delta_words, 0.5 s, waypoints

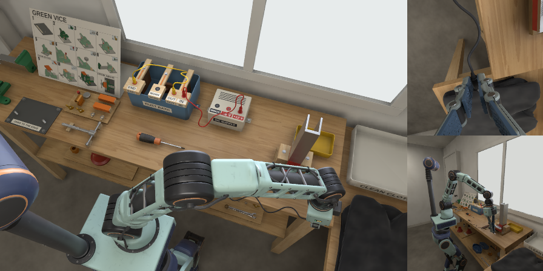R 337 955 231, 20 98 -6, 30 -1 95, 11. Base. Camera 1091, -1 87 49, 100 1 0

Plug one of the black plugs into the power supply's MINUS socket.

R left 16 up 58 away 5 tipaway 2 tipleft 8 close 11 B500500500
